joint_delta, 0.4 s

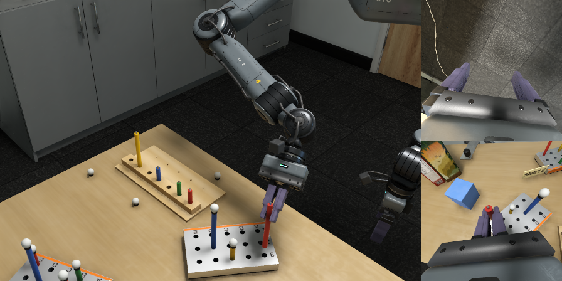R joints 37 51 -64 102 -11 -62 -88, 597 -294 896, 74 -21 -64, -26 -96 1, 11. L joints -2 -5 -28 86 -1 -78 102, 384 3 703, 8 -15 -99, -95 27 -12, 94. Torso joints 462. Base. Camera 1294 -296 1594, -79 -15 -59, -19 98 1

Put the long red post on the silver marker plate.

R508491449470570524471489 L500499501500499500500500 B500500500
